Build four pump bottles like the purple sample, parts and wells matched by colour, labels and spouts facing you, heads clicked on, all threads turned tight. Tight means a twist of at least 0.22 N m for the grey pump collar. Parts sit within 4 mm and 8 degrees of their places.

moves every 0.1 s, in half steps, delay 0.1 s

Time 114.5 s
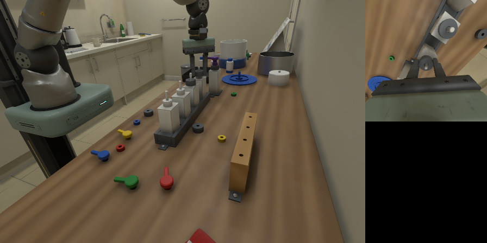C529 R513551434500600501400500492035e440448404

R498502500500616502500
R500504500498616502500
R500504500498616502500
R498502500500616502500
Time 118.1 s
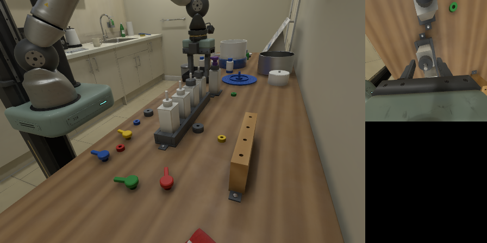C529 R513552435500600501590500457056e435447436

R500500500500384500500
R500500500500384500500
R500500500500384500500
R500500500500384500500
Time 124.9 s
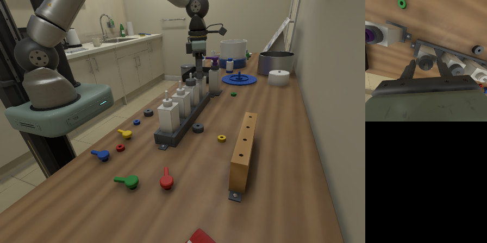C529 R513552435500600500499500400056e434451447

R498502500500418500500
R498500500500392500500
R500498500500384500500
R502500500502384500500
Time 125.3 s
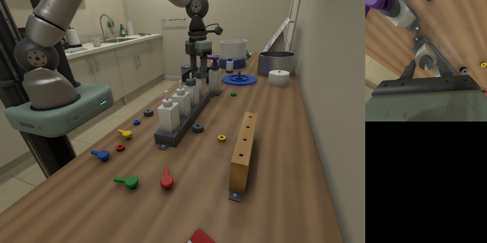C529 R513552435500600500567500425056e435448440

R500500500502384500500
R498500500500384498500
R500500500500384498500
R500500500500384500500
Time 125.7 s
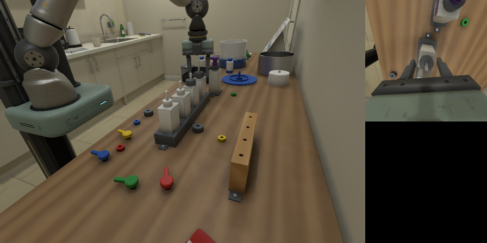C529 R512552435500600501600500493056e435447434

R500500500500384500500
R500500500500384500500
R500500500500384500500
R500500500500386500500
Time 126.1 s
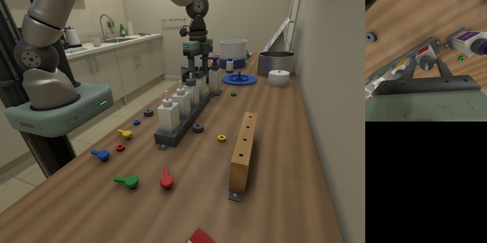C529 R513552435500600501568500573056e436446427

R500500500500386500500
R500500500500384500500
R500500500500384500500
R500500500500384500500
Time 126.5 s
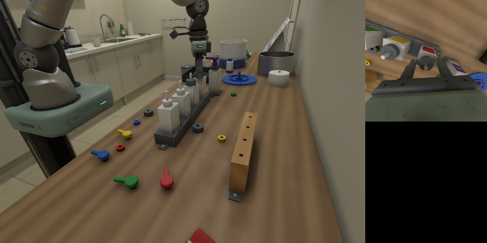C529 R513552435500600500487500599056e437445420

R500500500500384500500
R500500500500384500500
R500500500500386500500e504504476
R500500500502384500500
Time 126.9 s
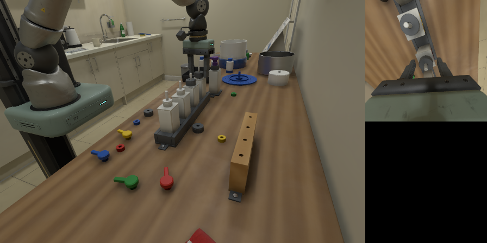C529 R513552435500600500410500543056e439446412

R500500500502384500500
R500502498500386498500
R500502500500386498500
R500500502500384500500
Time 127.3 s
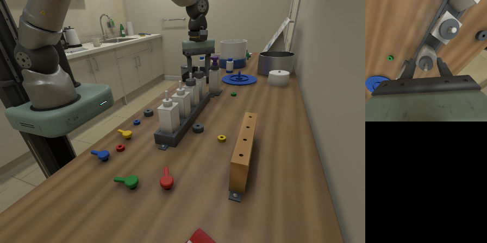C529 R513552435500600500409500458056e440448405

R500500500500384500500
R500500500500384498500
R500500500500384498500
R500500500500384500500
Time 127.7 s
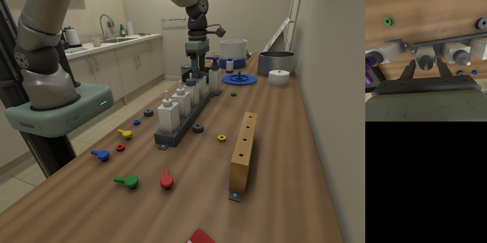C529 R513552435501600500465501406056e442450399

R500500500500386500473
R500500500500420500500
R500500500500466500500
hold
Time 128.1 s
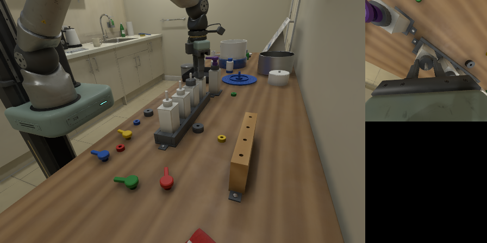C529 R513552435500600500534500406034e444453392

R500500500500502500500
R500500500500536500494
R500502500500580500500
R500502500500606500500
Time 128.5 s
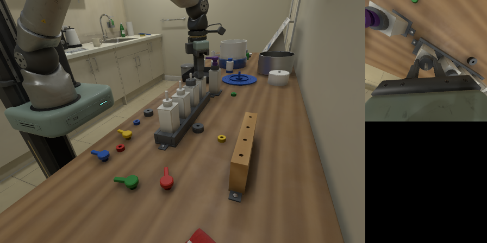C529 R513552435500600500505500400034e443452394

R500502500500612500500
R500502500500614502500
R500502500500614502500
R500502500500612500500
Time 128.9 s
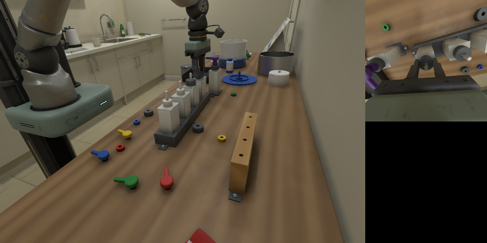C529 R513552435500600501427500431034e441449402

R500502500500612500500
R500502498500612500500
R500502498500612502500
R500502500500612502500
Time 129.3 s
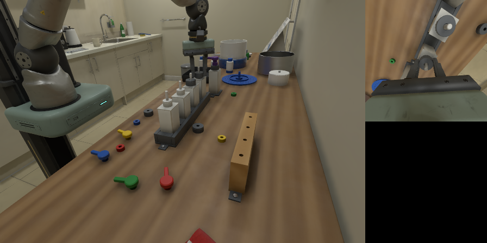C529 R513552435500600501401500510034e440447409

R500502500500612502500
R498502500498614502500
R498502500500614502500
R498502500500612502500
